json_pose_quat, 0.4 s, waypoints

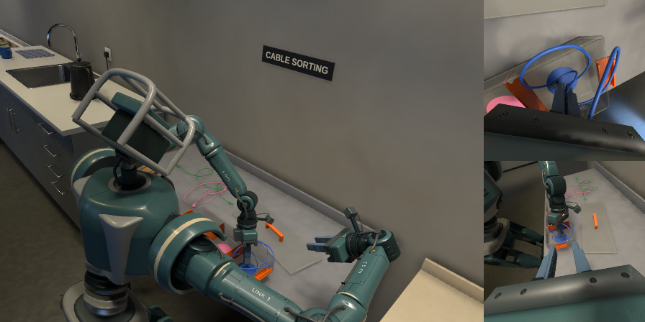R 400 -337 246, 1 84 -54, 100 0 1, 30. L 367 -118 41, -17 -25 -95, -54 -79 30, 2. Base. Camera -323 -706 917, 64 60 -48, 71 -70 7
{"right": {"position": [0.400, -0.337, 0.246], "rotation": [0.337, -0.618, -0.622, -0.344], "gripper": 0.030}, "left": {"position": [0.367, -0.118, 0.041], "rotation": [0.146, 0.944, -0.293, -0.042], "gripper": 0.002}, "base": [0.000, 0.000, 0.000]}

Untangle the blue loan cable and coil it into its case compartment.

{"right": {"position": [0.401, -0.336, 0.246], "rotation": [0.340, -0.616, -0.620, -0.347]}, "left": {"position": [0.371, -0.112, 0.028], "rotation": [0.055, 0.953, -0.296, -0.015], "gripper": 0.001}, "base": [0.000, -0.001, 0.000]}
